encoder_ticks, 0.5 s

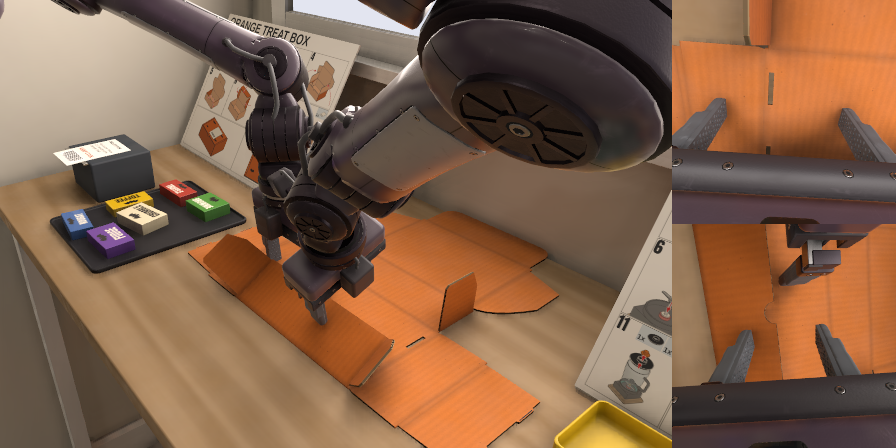R joints 51 44 -101 100 -19 -30 26, 426 -72 51, 35 34 -87, 93 0 38, 60. L joints 51 18 -88 70 -60 -35 133, 451 51 16, 10 0 -99, 1 -100 0, 110. Torso joints 903. Base. Camera 38 -542 471, 56 69 -47, 78 -63 0
2630,2547,896,3184,1829,1704,2338,60,2630,2250,1042,2850,1364,1654,3560,110,903,0,0,2048

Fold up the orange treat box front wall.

2689,2610,946,3337,1590,1693,2543,60,2640,2269,1057,2897,1325,1646,3590,110,903,0,0,2048
